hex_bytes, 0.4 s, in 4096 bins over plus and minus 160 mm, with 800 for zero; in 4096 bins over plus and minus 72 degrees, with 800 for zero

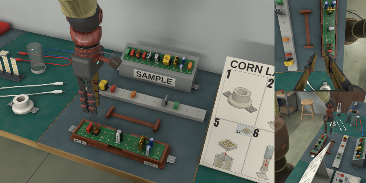R -118 574 651, 0 100 -1, -35 -1 -94, 29. Camera 1520, 1 63 78, 100 -2 0

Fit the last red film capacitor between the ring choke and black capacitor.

80D37A7F7800800800BF7
